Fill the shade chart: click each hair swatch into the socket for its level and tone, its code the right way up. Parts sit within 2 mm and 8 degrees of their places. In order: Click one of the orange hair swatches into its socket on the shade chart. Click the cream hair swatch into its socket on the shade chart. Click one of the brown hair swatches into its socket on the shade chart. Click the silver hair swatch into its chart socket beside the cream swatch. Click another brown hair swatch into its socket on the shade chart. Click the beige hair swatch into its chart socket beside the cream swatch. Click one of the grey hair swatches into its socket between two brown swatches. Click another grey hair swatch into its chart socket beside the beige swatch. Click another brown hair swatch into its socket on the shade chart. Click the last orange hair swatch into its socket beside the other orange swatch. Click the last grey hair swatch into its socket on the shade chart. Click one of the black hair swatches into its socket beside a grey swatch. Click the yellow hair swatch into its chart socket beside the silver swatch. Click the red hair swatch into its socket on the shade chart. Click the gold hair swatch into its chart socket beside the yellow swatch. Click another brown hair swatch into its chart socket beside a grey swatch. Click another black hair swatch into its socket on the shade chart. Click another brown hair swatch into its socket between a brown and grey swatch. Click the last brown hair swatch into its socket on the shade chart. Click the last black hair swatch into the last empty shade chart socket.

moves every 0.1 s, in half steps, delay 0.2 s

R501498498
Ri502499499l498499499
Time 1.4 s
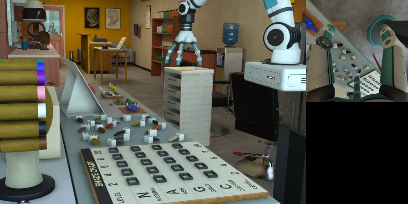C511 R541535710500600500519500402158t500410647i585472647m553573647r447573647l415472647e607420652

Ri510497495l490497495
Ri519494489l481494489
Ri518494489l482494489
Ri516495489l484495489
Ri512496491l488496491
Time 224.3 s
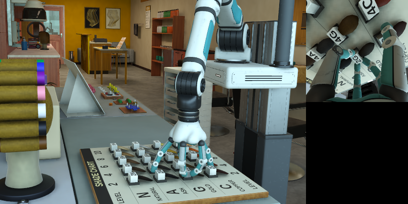C511 R529598509500600500528500404027t500478645i590471645m513518645r488518645l411471645e554457570

R500494503
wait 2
R502496504t500517491m491487492r508487492
R502498504t500502499m499499499r501499499
Rt500499500m500501500r500501500
R500496503
R500492503t500499500m500500499r500500499
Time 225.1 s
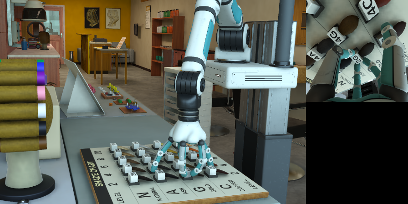C511 R528598509500600500527500404032t500477646i590471645m514520646r487520646l411471645e554457570

R502488504
R504472505t500497499m502502499r498502499
R505456509t500499499m500500499r499500499
R514440528t500496500i504499498m503503500r497503500l496499498
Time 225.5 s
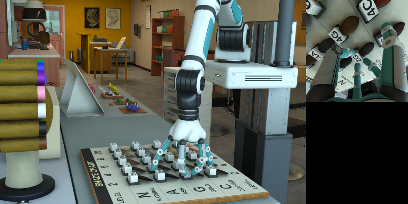C511 R529596510500600500527500404034t500476645i590471645m515521645r486521645l411471645e555455571

R522430553t500492501i513496492m505506501r495506501l486496492
R533426576t500488502i516495489m507509502r493509502l484495491
R537428589t500488501i515495489m507510501r492509501l485495490
R537436587t500492501i511496492r494507501l489496491
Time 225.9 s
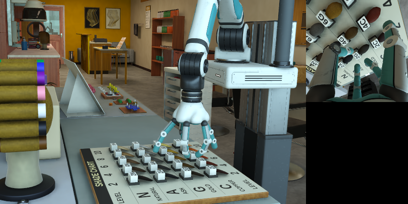C511 R533582519500600499527500404049t500467646i599468639m519526646r482526646l400468639e559441581

R533448576t500495500i508497494l493497493
R522468550t500498500i505498496l495498495
R512484524
R504494508
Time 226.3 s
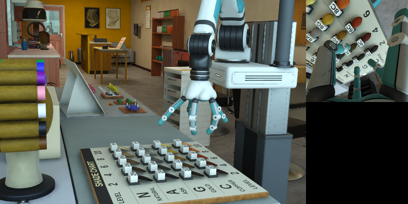C511 R539571535500600499527499404066t500459647i612463630m524533646r476533647l389464630e564429595

R502498504
Rl499500500
hold
hold
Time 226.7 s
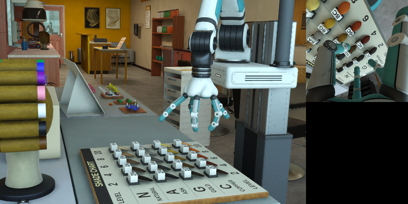C511 R540570535500600500528500404066t500459647i612463630m524533646r476533647l387463629e565429595

hold
hold
hold
hold
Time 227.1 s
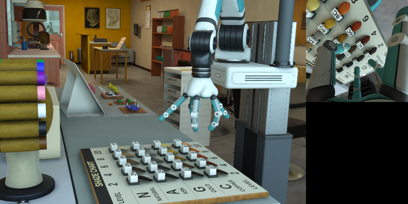C511 R540570535500600500527500404066t500459647i612463630m524533646r476533647l387463629e565429595

hold
hold
hold
hold
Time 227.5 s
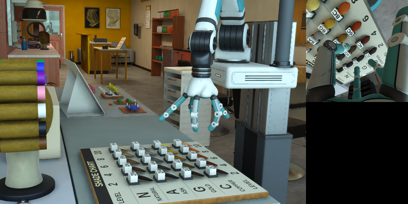C511 R540570535500600500527500404066t500459647i612463630m524533646r476533647l387463629e565429595

hold
hold
hold
hold
hold
hold
hold
hold
hold
hold
hold
hold
hold
hold
hold
hold
hold
hold
hold
hold
hold
hold
hold
hold
hold
hold
hold
hold
hold
hold
hold
hold
hold
hold
hold
hold
hold
hold
hold
hold
hold
hold
hold
R500498503
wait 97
done
